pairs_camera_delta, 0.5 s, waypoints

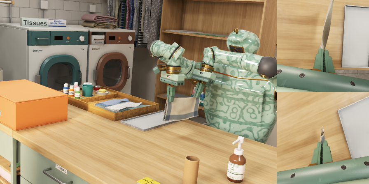R 144 32 1576, -7 97 22, -60 -22 77, 3. L 281 17 1686, -34 94 0, -60 -22 77, 3. Base. Camera 545, 8 -97 -22

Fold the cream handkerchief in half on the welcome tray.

R: position x=+0 y=+0 z=+0 grip=+1 | L: position x=+0 y=+0 z=+0 grip=+1 | base forward=+0 left=+0 turn_left=+0.0
